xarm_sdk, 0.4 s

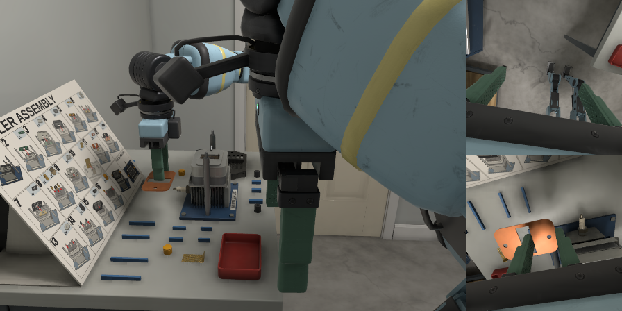R 610 -179 116, 0 0 -100, -4 -100 0, 33. L 411 287 281, 0 0 -100, 0 -100 0, 110. Base. Camera 452 575 471, 1 -92 -39, -100 -1 0
right.set_servo_cartesian([609.8, -179.4, 116.5, 180.0, 0.1, -2.5])
right.set_gripper_position(257)
left.set_servo_cartesian([411.2, 286.8, 281.4, -180.0, 0.0, 0.0])
left.set_gripper_position(850)
base.move(0.0, 0.0, 0.0)

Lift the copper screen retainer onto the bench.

right.set_servo_cartesian([635.7, -154.6, 36.5, 180.1, -0.4, -2.4])
right.set_gripper_position(9)
left.set_servo_cartesian([411.2, 286.7, 281.6, -180.0, 0.0, 0.0])
base.move(0.0, 0.1, 0.0)
